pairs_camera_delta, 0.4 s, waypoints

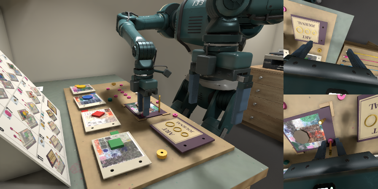R 7 57 629, 0 95 32, 45 29 -85, 30. L 156 27 386, 0 95 32, 45 29 -85, 110. Base. Camera 1097, -1 -95 -32

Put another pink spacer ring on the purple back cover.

R: position x=-3 y=-77 z=-17 rotation rx=+0.1 ry=+0.4 rz=-0.3 | L: position x=+0 y=+0 z=-1 | base forward=-1 left=+0 turn_left=+0.0
